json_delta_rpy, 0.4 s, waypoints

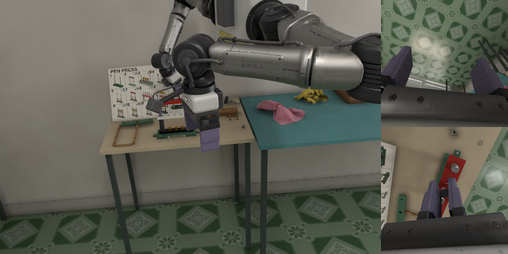R 149 -532 1003, -41 -11 -91, -25 97 0, 14. L 340 420 1259, 0 0 -100, 0 -100 0, 94. Base. Camera 545 1091 1628, -23 -86 -45, -95 30 -8

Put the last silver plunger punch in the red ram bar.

{"right": {"position": {"x": 0.0, "y": 0.1, "z": -6.5}, "grip": 0.00}, "base": {"forward": -0.1, "left": 0.0, "turn_left": 0.0}}
